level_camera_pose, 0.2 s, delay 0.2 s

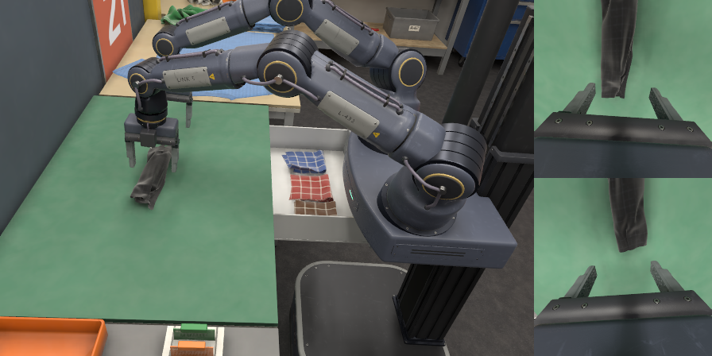R -224 611 1021, -6 100 0, -100 -6 1, 88. L -227 611 815, -6 100 0, 100 6 -1, 88. Base. Camera 1443, 5 61 79, 100 -7 0
R444653505494600500400494501088 L443653454494600500600506499088 B500500500

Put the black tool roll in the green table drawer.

R440655498494600500400494501088 L439655447495600500600505498088
